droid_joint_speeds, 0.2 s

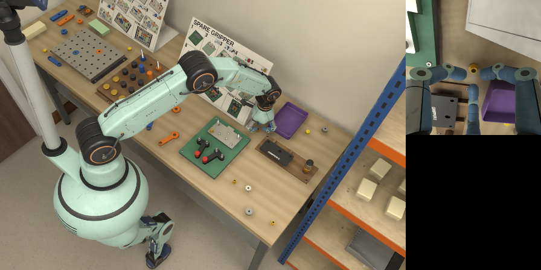R joints 25 55 71 4 48 -7, 542 -270 21, 0 0 -100, 93 -36 -1, 24, tips 0 -20 132, 17 10 133, -17 10 133. Torso joints 287. Base. Camera -305 -655 1322, 43 35 -83, 64 -77 0

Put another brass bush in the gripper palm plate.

[-0.02, 0.13, -0.03, 0.00, -0.10, 0.01, 0.83, 0.000, 0.000, 0.000, 0.000, 0.000, 0.000, 0.000, 0.000, 0.000, 0.000, 0.000, 0.000, 0.00]
